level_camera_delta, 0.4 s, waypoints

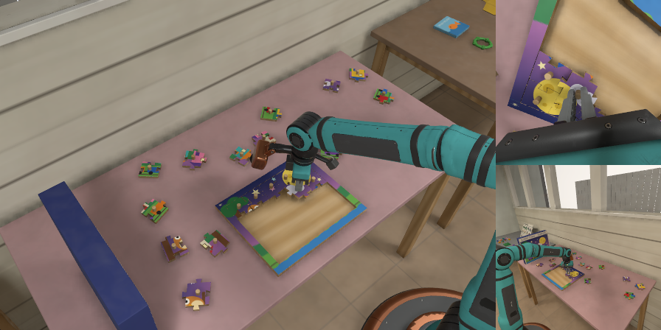R 156 1059 840, 0 100 0, -15 0 -99, 11. Camera 1099, 0 76 66, 100 0 0

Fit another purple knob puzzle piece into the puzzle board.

R500512500500500500490
